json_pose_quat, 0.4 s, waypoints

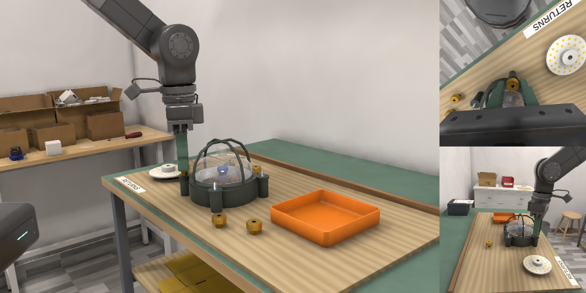R 472 152 78, 0 0 -100, -17 99 0, 31. Camera 616 -608 298, -9 97 -24, 100 8 -5
{"arm": {"position": [0.472, 0.152, 0.078], "rotation": [0.000, 0.085, -0.996, 0.001], "gripper": 0.031}}

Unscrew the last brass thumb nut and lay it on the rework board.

{"arm": {"position": [0.473, 0.152, 0.086], "rotation": [0.001, -0.120, -0.993, 0.001]}}
